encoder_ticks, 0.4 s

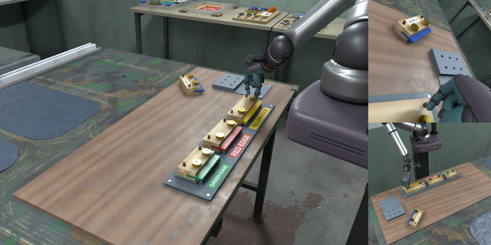R joints 79 63 48 119 39 -33 -78, 437 -245 71, -1 0 -100, 89 -46 -1, 19, tips 15 23 124, 15 71 126, 7 44 74, -10 40 66, -21 39 60. Torso joints 776. Base. Camera -96 808 602, 55 -67 -50, -77 -64 1
2946,2763,2592,3403,2487,1670,1165,19,15,23,124,15,71,126,7,44,74,-10,40,66,-21,39,60,776,0,0,2048

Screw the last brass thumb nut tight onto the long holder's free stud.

2908,2739,2460,3182,2196,2366,850,19,15,23,124,14,70,126,7,44,74,-10,41,66,-21,39,60,776,0,0,2048
